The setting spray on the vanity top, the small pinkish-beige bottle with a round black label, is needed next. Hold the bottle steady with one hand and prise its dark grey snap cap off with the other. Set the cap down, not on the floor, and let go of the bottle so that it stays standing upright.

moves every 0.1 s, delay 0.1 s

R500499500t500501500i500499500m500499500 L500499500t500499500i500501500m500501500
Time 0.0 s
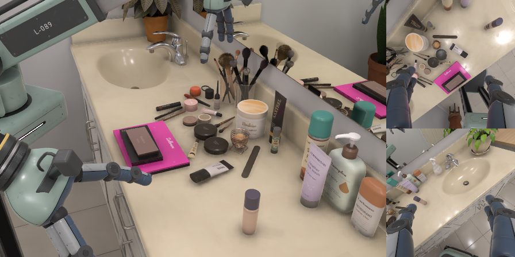C533 R480592333575566507484528405126t500425646i512574647m488574647e414560341 L514583469500600500461500408126t500575645i512426647m488426647e491533467

R503499505500498499500t500512500i500488500m500488500 L500501497499501498500t500488500i500512500m500512500
R508498512499495498500 L501505494499502495500i500512500m500512500
R516501523499491496500t500511499i500489499m500489499 L502509489497503490500t500489500i500511500m500511500
R522507532498488494500t500507499i500490499m500490499 L503513484496504486500t500493499i500511499m500511499
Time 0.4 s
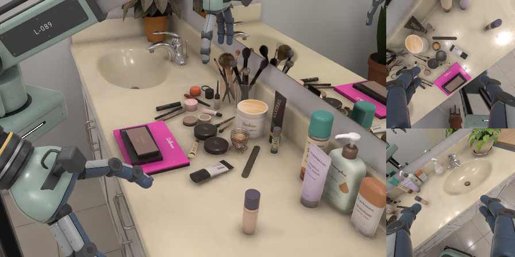C533 R482592336576564509489527404107t500437646i512561647m488561647e415561342 L514585468505600499460501408108t500563646i512438647m488438647e489535466

R527515539498485492500t500506500i500489500m500489500 L503516481494505483500t500494500i500511500m500511500
R529523542497483491500t500506500i500488500m500488500 L504518478493506481500t500494500i500511500m500511500
R530529543497482490500t500506500i500488500m500488500 L504520477491506480500t500494500i500512500m500512500
R530533542497481490500t500507500i500490500m500490500 L505521475490506480500t500493500i500510500m500510500
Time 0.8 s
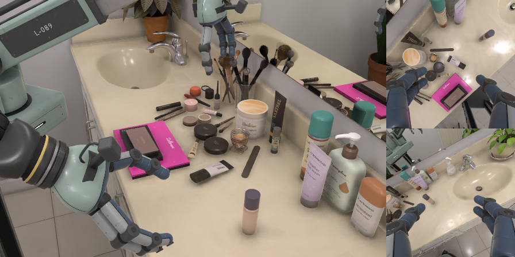C533 R491598350579558521508524403087t500444646i512548647m488548647e421568347 L516591461524597491455503411088t500556646i512451647m488451647e479542465

R529536541497481490500t500508500i500495500m500495500 L505522474489507480500t500492500i500505500m500505500
R528538540497481490500t500509500i500497500m500497500 L506523473488507481500t500491500i500504500m500504500
R527539539497481490500t500505500i500499500m500499500 L507526469488509482500t500491500i500502500m500502500
R527540539497481490500t500504500i500493500m500493500 L508531465487510484500t500496500i500507500m500507500
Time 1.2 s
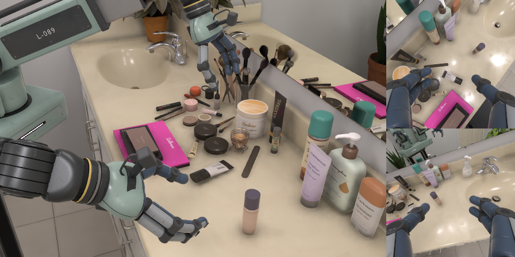C533 R501610363579550536531519407072t500453646i512543647m488543647e429581350 L519598452542588477448503415072t500546646i512457647m488457647e470553464

R527542537497481490500i500499500m500499500 L510535459489512488500i500501500m500501500
R528543537497481490500t500501500i500499500m500499500 L511538456491514493500t500499500i500502500m500502500
R528543536497481490500t500502500i500502500m500502500 L512540453495515497500t500498500i500498500m500498500
R527543536497481490500t500502500 L512541451497516499500
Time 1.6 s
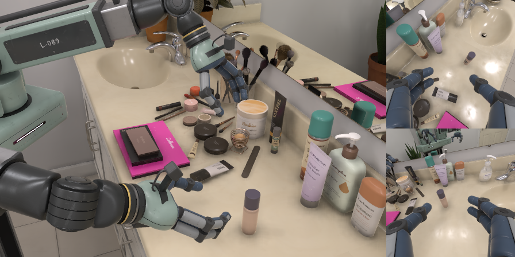C533 R509624376575543551552511415069t500455646i512541647m488541647e440595352 L522610438546580462436500423067t500544646i512460647m488460647e470566461

R526542534497482491500 L511540452499515501500
R524540532498483491500 L509538455501515502500
R521534527498485493500 L507532462501512501500
R517527520498488494500 L504526470500510499500
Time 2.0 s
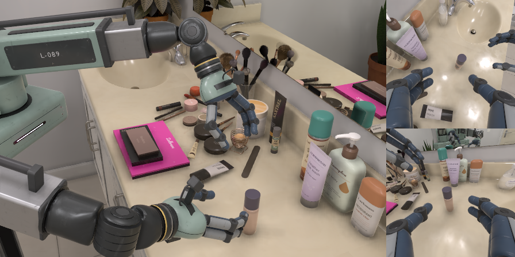C533 R517637387567537564568503426068t500456646i512541647m488541647e452609354 L526622423538581455425499434067t500543646i512459647m488459647e477576452

R511518514499492496500 L502517480499506498500
R506510507 L500509488
R502504503
hold
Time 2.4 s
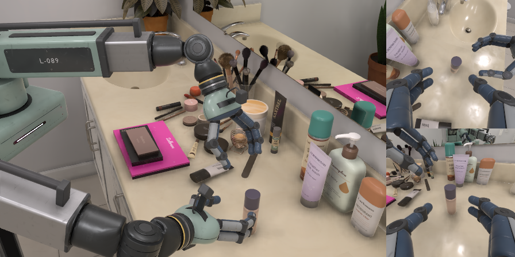C533 R520641390564536568573500431068t500456646i512541647m488541647e457614354 L526627418537580452421500438067t500543646i512459647m488459647e479580449

L500499500
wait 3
R500498499
L500498500
hold
hold
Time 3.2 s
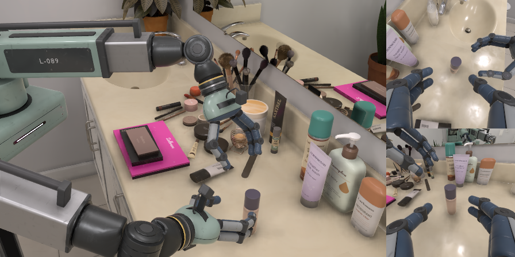C533 R520641390564536568573500431068t500456646i512541647m488541647e457613354 L526627418537580452421500438067t500543646i512459647m488459647e479580449

hold
R503504504t500507500i500493500m500493500 L500504494t500493500i500507500m500507500
R507510509t500502500i500498500m500498500 L501510488t500498500i500502500m500502500
R513518514t500509499i500493499m500493499 L503517482t500491498i500508499m500508499
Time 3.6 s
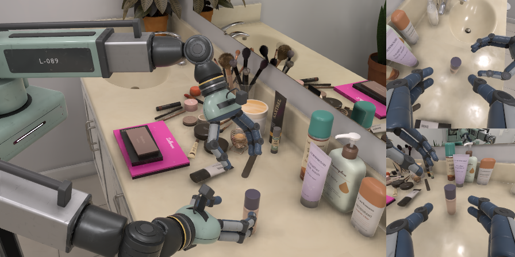C533 R521642391564536568573500431061t500460646i512538647m488538647e458614355 L527628417537580452421500438060t500539646i512462647m488462647e479581448

R516523518t500505500i500495500m500495500 L505522478t500495500i500505500m500505500
R518526520t500505500i500495500m500495500 L507526476t500495500i500505500m500505500
R519527520t500501500i500499500m500499500 L509528476i500501500m500501500
R518525519t500509498i500493499m500493499 L509527479t500489498i500508499m500508499
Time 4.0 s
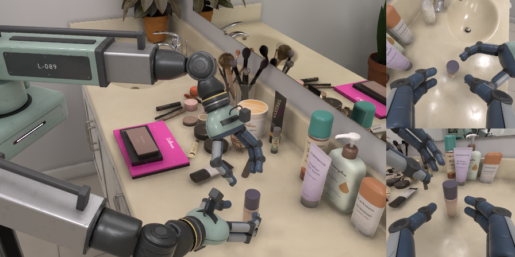C533 R526650397564536568573500431051t500465645i512533646m488533646e464621360 L529636410537580452421500438050t500534645i512467646m488467646e481587443

R515523516t500503500i500498500m500498500 L509524482t500499500i500501500m500501500
R512517513t500507499i500494500m500494500 L507518487t500492498i500506499m500506499
R508513509t500498501i500501501m500501501 L506513490t500503501i500499501m500499501
R505507505
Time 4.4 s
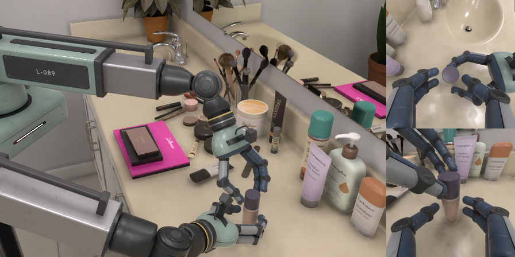C533 R531657402564536568573500431041t500471645i512529646m488529646e468627364 L532643405537580452421500438040t500528644i512471646m488471646e484592439

R502503502 Lt500504501
Ri500501500m500501500 Li500499500m500499500
Rt500505500i500495500m500495500 Lt500499500i500501500m500501500
Rt500505500 Lt500495499i500504499m500504499
R500499500t500505500i500495500m500495500 Lt500499500i500501500m500501500
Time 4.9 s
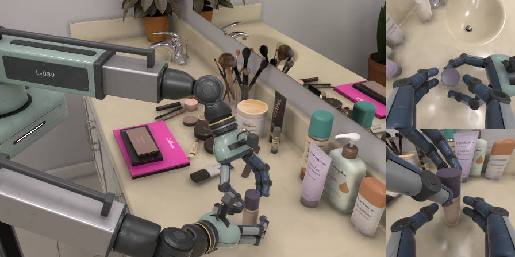C533 R531658403564536568573500431042t500470645i512529647m488529647e469628364 L532644404537580452421500438044t500531645i512470647m488470647e485593438

Rt500505500i500495500m500495500 Lt500495499i500504499m500504499
Rt500505500i500495500m500495500 Lt500501500i500500501m500500501
Rt500505500i500495500m500495500 Li500500501m500500501
Rt500499500i500494500m500499500 Lt500502501i500499500m500499500
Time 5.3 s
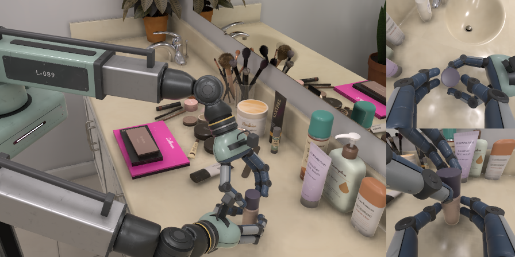C533 R532658403564536568573500431031t500476646i512524647m488524647e469628364 L532644404537580452421500438039t500528645i512472647m488472647e485593438

Rt500505499i500496499m500496499
Rt500513496i500491497m500490497
Rt500522492i500486495m500484495
Rt500522491i500484494m500484494
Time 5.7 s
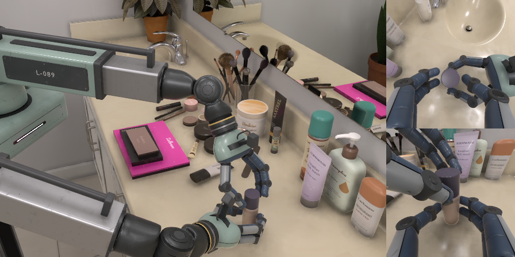C533 R532658403564536568573500431028t500477646i512522647m488522647e469628364 L532644404537580452421500438041t500530646i512472646m488472646e485593438

Rt500523491i500483494m500483494
Rt500522491
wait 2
Lt500497499i500501500m500501500
L499500500t500493498i500505499m500505499
Lt500497499i500502500m500502500
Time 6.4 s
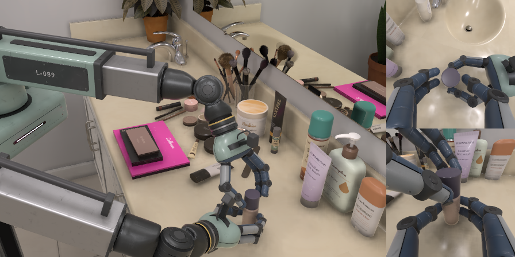C533 R532658403564536568573500431027t500478645i512522647m488522646e469628364 L532644404537580452421500438039t500528645i512472646m488472646e485593438

Lt500493499i500506499m500506499
Lt500497501i500504501m500504501
hold
Lt500503501i500498501m500504501
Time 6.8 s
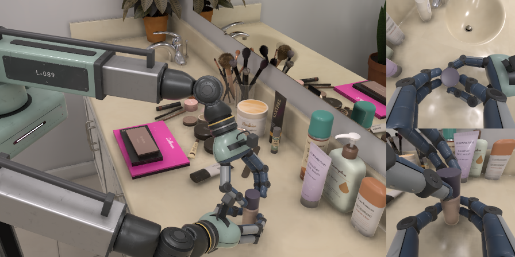C533 R532658403564536568573500431027t500478645i512522647m488522646e469628364 L532644404537580452421500438030t500523645i512476646m488477646e484593438

Lt500496499i500503499m500502499
Lt500490497i500507498m500506498
Lt500486495i500509497m500507497
L500498500t500490497i500506498m500506498
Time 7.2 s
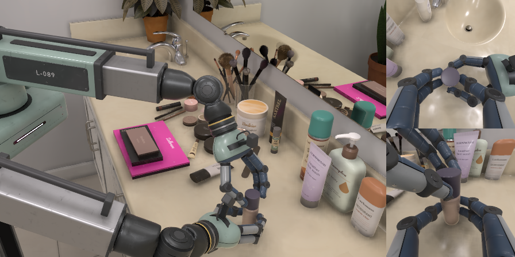C533 R532658403564536568573500431027t500478645i512522647m488522646e469628364 L532644404537580452421500438027t500522645i512477646m488478646e484593438

L500496500t500490497i500508498m500508498
L500493500t500490497
L500489500
L500485500t500488496i500510497m500509497
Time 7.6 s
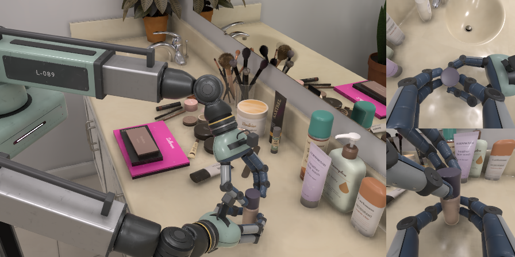C533 R532658403564536568573500431027t500478645i512522647m488522646e469628364 L532642404537580452421500438027t500522645i512478646m488478646e484592438

L500483500t500487496
L500482500m500510497
L500482500
L499485500i500510497
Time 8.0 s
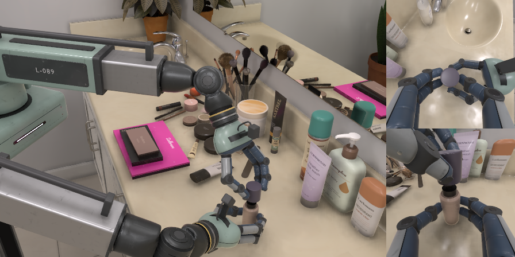C533 R532658403564536568573500431027t500478645i512522647m488522646e469628364 L532637405537580452421500438027t500522645i512478646m488478646e484588438

Lt500486495
Li500511497m500511497
hold
hold
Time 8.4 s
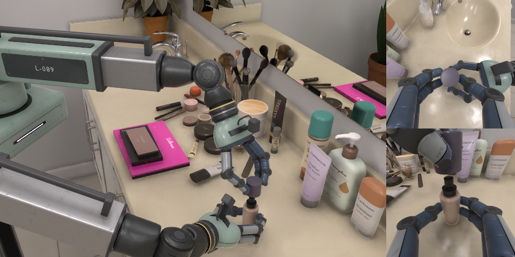C533 R532658403564536568573500431027t500478645i512522647m488522646e469628364 L532635405537580452421500438026t500522645i512478646m488478646e484586438

L493498505
L486498512
L476501520
L469506526
L467517527
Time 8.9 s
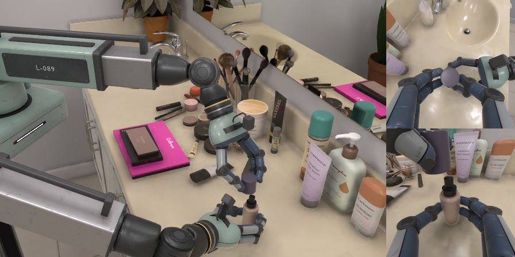C533 R532658403564536568573500431027t500478645i512522647m488522646e469628364 L527635409538580452421500438026t500522645i512478646m488478646e478587443

L469529526
L475540521
L481547515
L488548510
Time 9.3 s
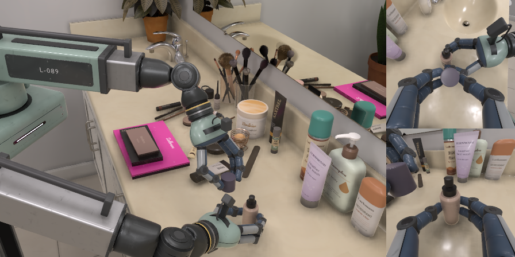C533 R531658403564536568573500431027t500478645i512522647m488522646e469628364 L518645416538579452421500438026t500522645i512478646m488478646e469595449

L493545506
L496538503
L498530501
L498520500
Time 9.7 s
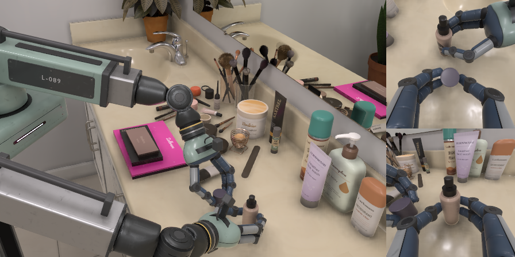C533 R532658403564536568573500431027t500478645i512522647m488522646e469628364 L515659418538579452421500438026t500522645i512478646m488478646e468606450

L499513500
hold
hold
hold
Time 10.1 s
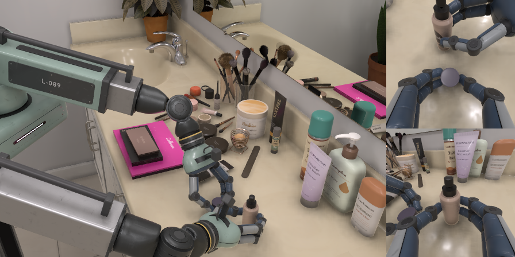C533 R531658403564536568573500431027t500478645i512522647m488522646e469628364 L515663418538579452421500438026t500522645i512478646m488478646e468608450

hold
Lt500493498i500505499m500506499
Lt500501500i500501500m500501500
Lt500502500i500498500m500498500
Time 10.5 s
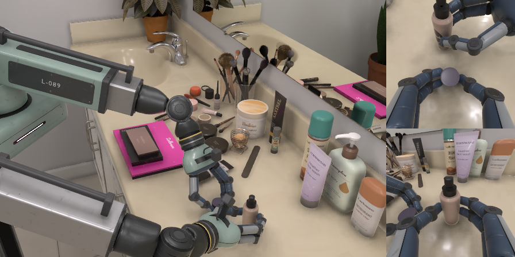C533 R531658403564536568573500431027t500478645i512522647m488522646e469628364 L515663418537580452421500438027t500522645i512478646m488478646e468608450

Lt500504500i500496500m500496500
Lt500505500i500494500m500494500
L500500500t500506500
Lt500504500i500497500m500495500
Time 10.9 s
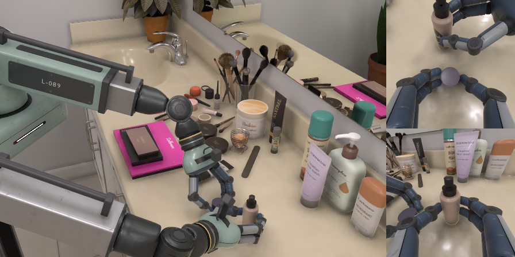C533 R531658403564536568573500431027t500478645i512522647m488522646e469628364 L515663418537580452421500438036t500527645i512473647m488474646e468609450

Li500499500
Rt500511496i500491497m500491498 L499497501t500511500i500489500m500484500
Rt500499500i500499500m500499500 L497492504t500520500i500480500m500472499
Rt500498500i500502500m500502500 L494484508m500473499
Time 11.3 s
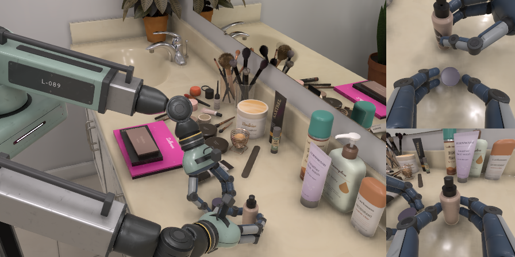C533 R531658403564536568573500431028t500477645i512522647m488522647e469628364 L515663419537580452421500438051t500534645i512467647m488466646e468608450

Rt500496500i500504500m500504500 L491476512t500512500m500488500
Rt500491500i500510500m500510500 L490470515m500500501
Rt500491500i500510500 L490465517m500504501
Rt500494500i500506500m500506500 L492462517
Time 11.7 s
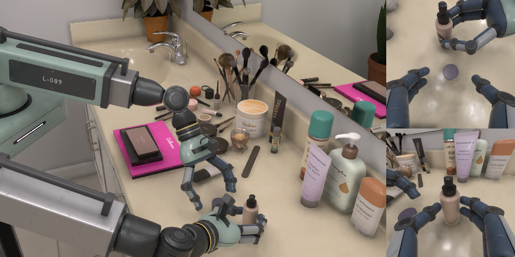C533 R531658403564536568573500431041t500470646i512528647m488528647e469628364 L512656422538580452421500438082t500550645i512452647m488448647e464601453

Rt500498500 L493460517m500502500
R497497496t500491500i500509500m500509500 L495462514
R491493491 L497468512
R483486482 L498477508
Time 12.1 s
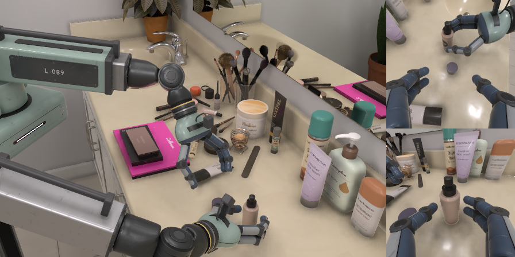C533 R531658402564536568573500431055t500463646i512535647m488536647e468627363 L510644428538579452421500438082t500550645i512452647m488451647e462592457

R475478474
R469469468
R467462466
R469461468
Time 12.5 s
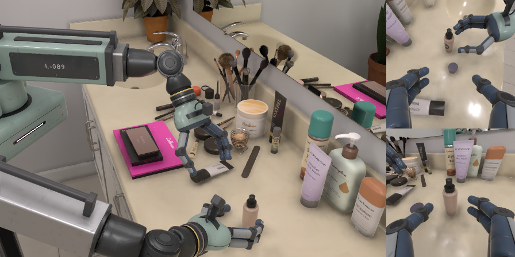C533 R523651394564536568572500431065t500458645i512540647m488540647e459620356 L510640429537580452421500438082t500550645i512452647m488451647e462590458

R475464474
R482474482
R490484490
hold
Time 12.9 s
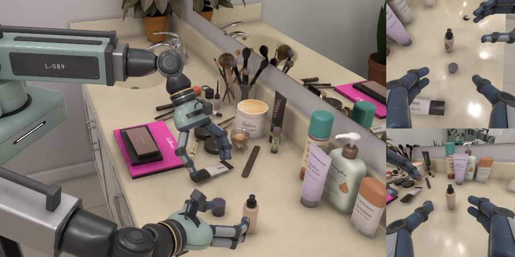C533 R516640386564536568572500431065t500458645i512541647m488540647e453612351 L510640429537580452421500438082t500550645i512452647m488451647e462590458

hold
hold
hold
hold
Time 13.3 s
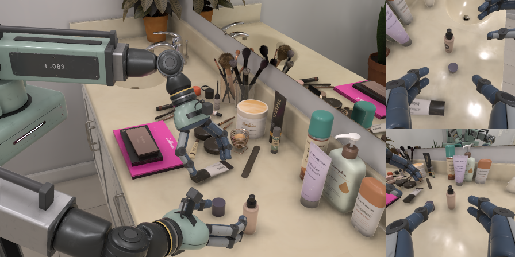C533 R515639385564536568573500431065t500458645i512541647m488540647e452611350 L510640429537580452421500438082t500550645i512452647m488451647e462590458

hold
hold
hold
hold
